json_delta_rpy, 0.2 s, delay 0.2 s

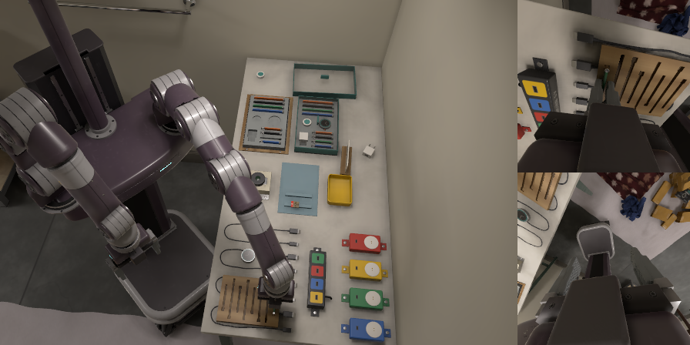R 320 -135 1053, 0 0 -100, 0 -100 0, 94. L 584 101 854, 0 -1 -100, -74 -68 1, 10. Base. Camera 853 -194 2146, -41 36 -84, 66 75 0

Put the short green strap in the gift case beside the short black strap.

{"left": {"position": {"x": -0.1, "y": -0.5, "z": -0.4}, "grip": 0.03}}
